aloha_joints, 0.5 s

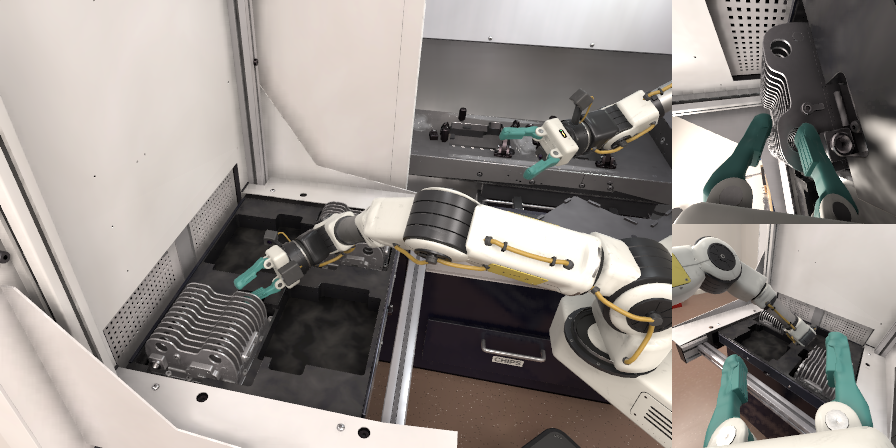R joints 70 35 99 140 103 34 2, 347 101 1157, 22 97 -9, 89 -16 42, 72. L joints 50 72 41 75 52 -84 23, 505 567 936, -2 97 -26, -26 -26 -93, 22. Torso joints 658. Camera -132 776 1564, 68 -43 -59, -53 -85 0
[0.877, 1.258, 0.708, 1.315, 0.914, -1.466, 0.399, 0.31, 1.228, 0.606, 1.733, 2.442, 1.796, 0.592, 0.041, 1.00, 0.658]

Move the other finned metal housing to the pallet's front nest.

[0.878, 1.257, 0.708, 1.315, 0.916, -1.465, 0.395, 0.07, 1.227, 0.606, 1.732, 2.441, 1.795, 0.592, 0.041, 1.00, 0.658]
